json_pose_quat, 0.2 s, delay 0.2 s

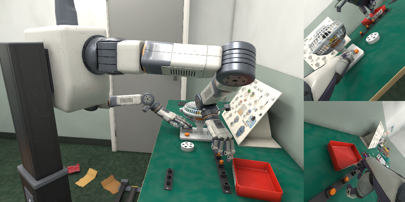R 364 -460 928, -13 -5 -99, -46 -88 11, 35, tips 19 16 120, 17 83 124, 5 49 99, -10 41 65, -22 40 59. L 509 -123 872, 8 -17 -98, -34 92 -19, 30, tips 56 -104 74, 27 -143 97, 4 -154 100, -18 -145 98, -40 -122 85. Base. Camera -334 -716 1356, 72 63 -29, 65 -76 -1
{"right": {"position": [0.364, -0.460, 0.928], "rotation": [0.042, 0.968, -0.240, -0.058], "gripper": 0.035, "thumb": [0.019, 0.016, 0.120], "index": [0.017, 0.083, 0.124], "middle": [0.005, 0.049, 0.099], "ring": [-0.010, 0.041, 0.065], "little": [-0.022, 0.040, 0.059]}, "left": {"position": [0.509, -0.123, 0.872], "rotation": [0.026, -0.176, 0.980, -0.093], "gripper": 0.030, "thumb": [0.056, -0.104, 0.074], "index": [0.027, -0.143, 0.097], "middle": [0.004, -0.154, 0.100], "ring": [-0.018, -0.145, 0.098], "little": [-0.040, -0.122, 0.085]}, "base": [0.000, 0.000, 0.000]}

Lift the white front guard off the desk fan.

{"right": {"position": [0.366, -0.460, 0.927], "rotation": [0.042, 0.968, -0.240, -0.059], "gripper": 0.096, "thumb": [0.015, -0.012, 0.123], "index": [0.024, 0.106, 0.125], "middle": [0.006, 0.106, 0.126]}, "left": {"position": [0.506, -0.116, 0.851], "rotation": [0.008, -0.176, 0.983, -0.042], "gripper": 0.015, "thumb": [0.056, -0.104, 0.075], "index": [0.026, -0.139, 0.101], "middle": [0.005, -0.125, 0.124], "ring": [-0.017, -0.142, 0.100], "little": [-0.040, -0.123, 0.085]}}
